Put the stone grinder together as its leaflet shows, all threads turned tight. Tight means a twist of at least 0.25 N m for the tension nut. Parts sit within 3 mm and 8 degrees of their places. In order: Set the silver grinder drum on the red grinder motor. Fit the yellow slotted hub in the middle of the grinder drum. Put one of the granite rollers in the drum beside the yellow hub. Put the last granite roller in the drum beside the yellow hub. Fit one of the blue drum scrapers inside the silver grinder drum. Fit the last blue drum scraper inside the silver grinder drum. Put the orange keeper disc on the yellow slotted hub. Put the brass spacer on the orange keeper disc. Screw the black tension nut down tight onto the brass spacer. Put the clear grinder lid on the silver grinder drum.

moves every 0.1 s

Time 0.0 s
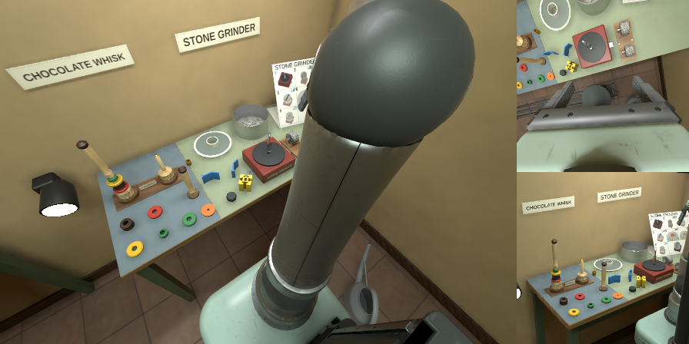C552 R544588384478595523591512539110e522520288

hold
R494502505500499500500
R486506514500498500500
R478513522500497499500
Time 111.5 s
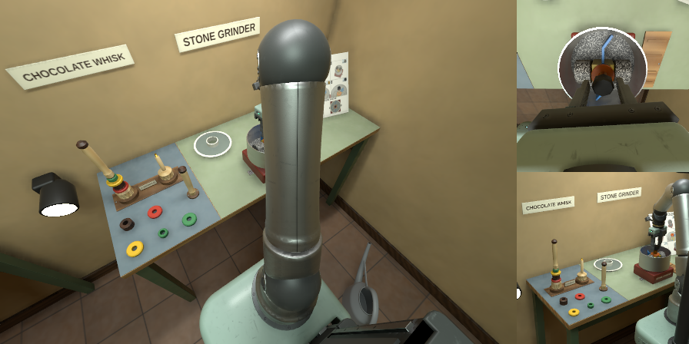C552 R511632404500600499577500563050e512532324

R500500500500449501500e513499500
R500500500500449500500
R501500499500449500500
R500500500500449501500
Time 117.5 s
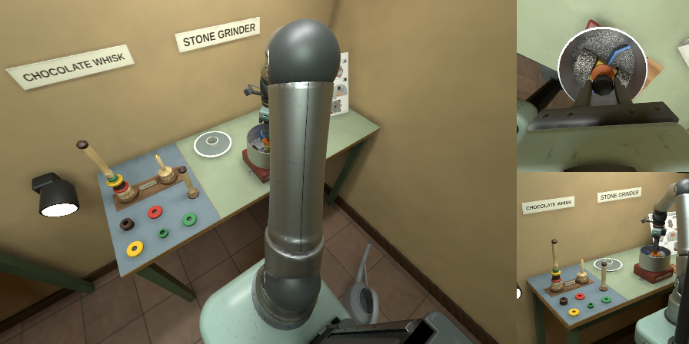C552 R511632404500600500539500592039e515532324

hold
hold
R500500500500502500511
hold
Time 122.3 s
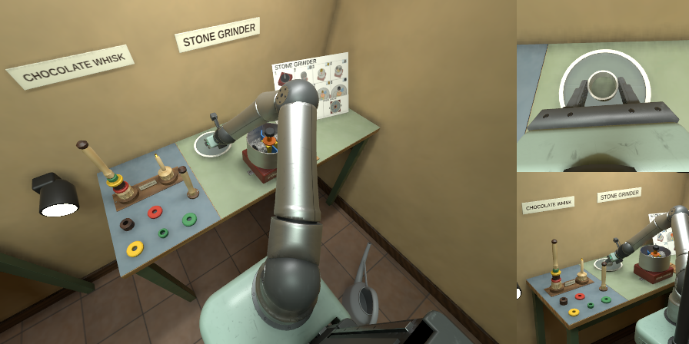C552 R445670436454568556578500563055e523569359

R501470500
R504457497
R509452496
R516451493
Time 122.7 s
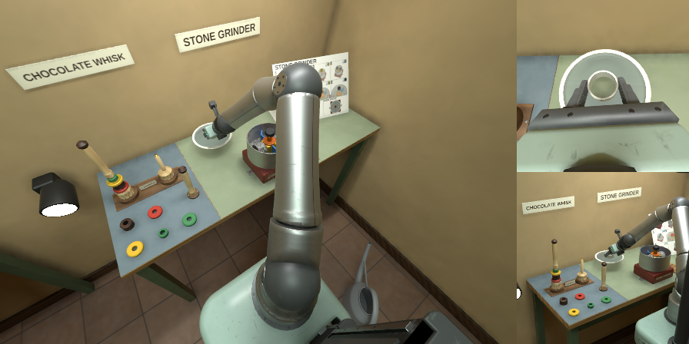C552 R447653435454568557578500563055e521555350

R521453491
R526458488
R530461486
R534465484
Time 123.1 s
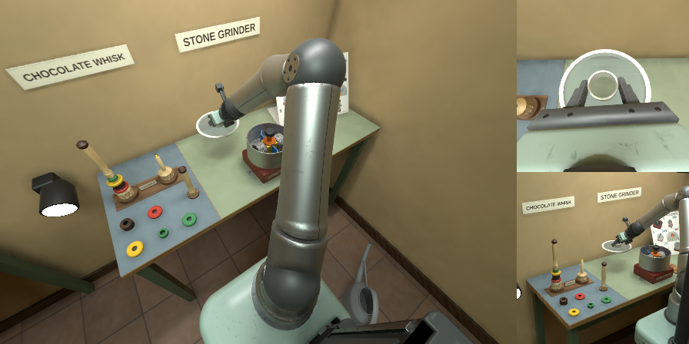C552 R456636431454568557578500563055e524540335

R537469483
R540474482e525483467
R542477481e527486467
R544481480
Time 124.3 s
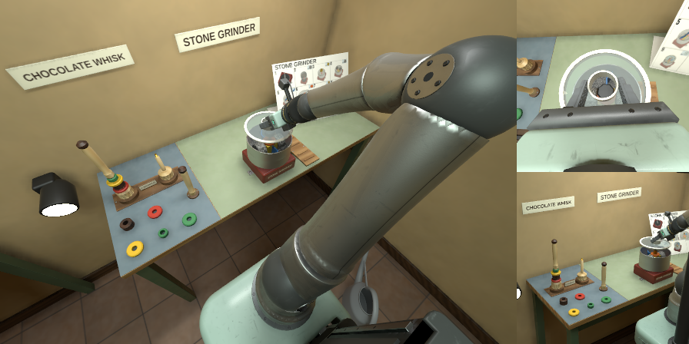C552 R509620406454568557578500563055e553529300

R502504499
hold
hold
R500501501
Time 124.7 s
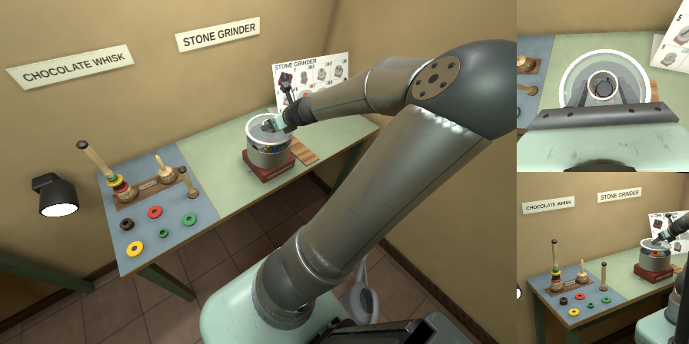C552 R510622405454568556578500563055e554530300

R501503501
R501507501
R500512500
R500515500
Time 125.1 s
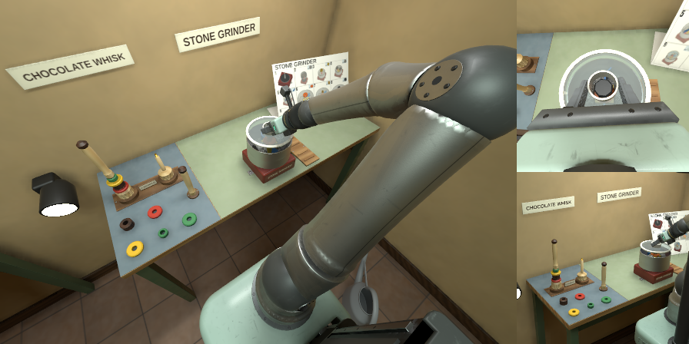C552 R511626406454568556578500563055e557532302

R500516500
R500513500
R500509500
R500506499
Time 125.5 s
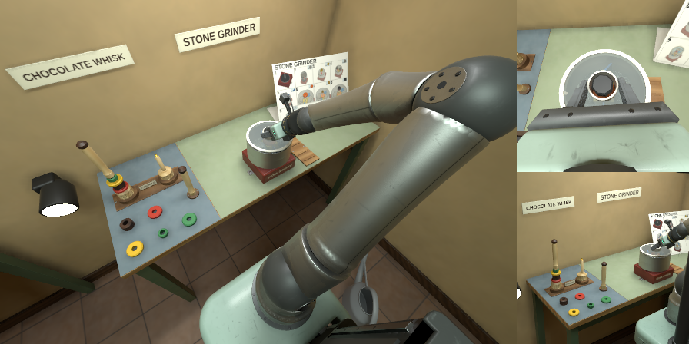C552 R511631406454568556578500563055e561535305

R500505499
R500503500
hold
hold
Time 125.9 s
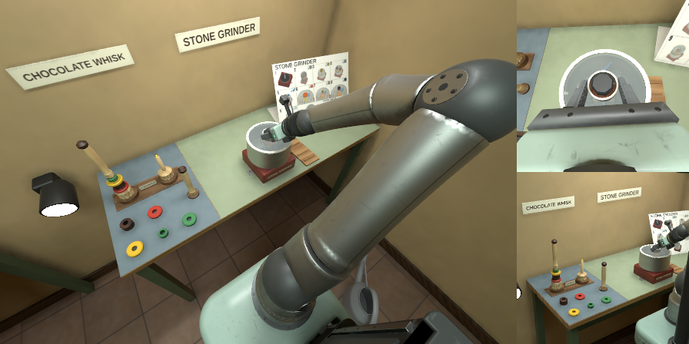C552 R510632406454568556578500563055e563536306

R500500500500500500517
hold
hold
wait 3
R500488500
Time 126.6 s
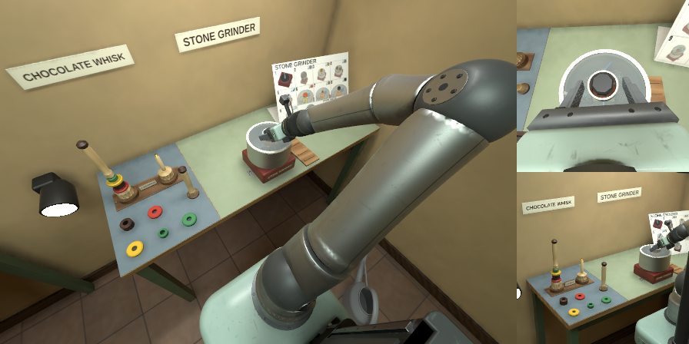C552 R510632406454568557578500563072e563536306

R500476500
R500466497
R501461494
R500459488
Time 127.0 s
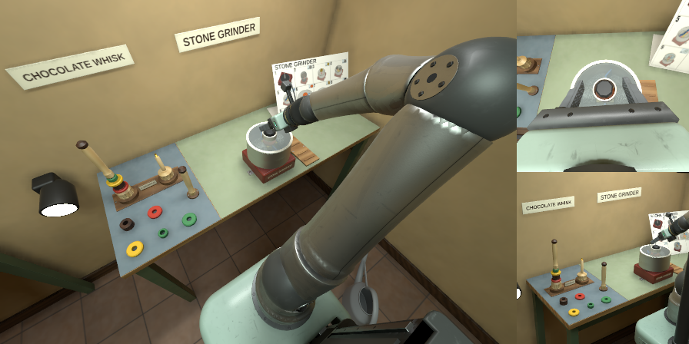C552 R511618404454568557578500563072e550528297

R500461485e461481468
R500471484e464486473
R500482486e467490481
R500492492e480495491
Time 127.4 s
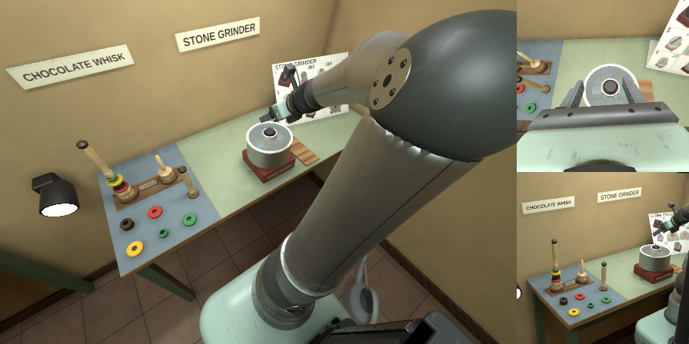C552 R511605398454569557578500563072e533521285

Re495499497
hold
hold
hold
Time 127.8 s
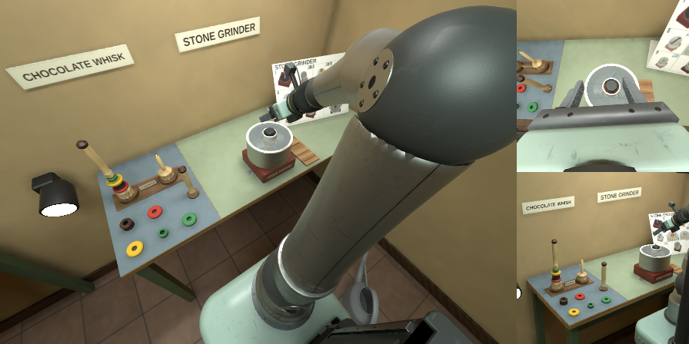C552 R511605397454568556578500563072e532521285

R500500500
hold
hold
hold
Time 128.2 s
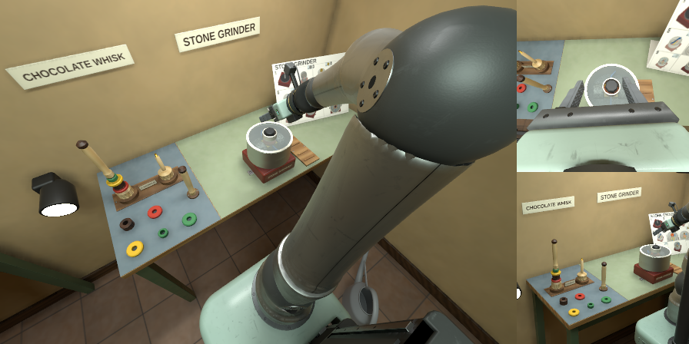C552 R511605397454568556578500563072e532521285

hold
hold
hold
hold
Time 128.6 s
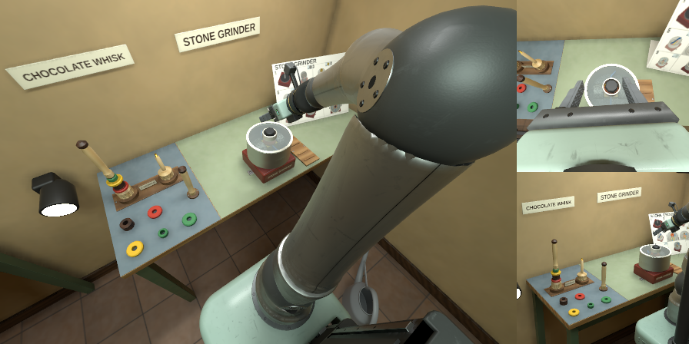C552 R511605397454568556578500563072e532521285

done
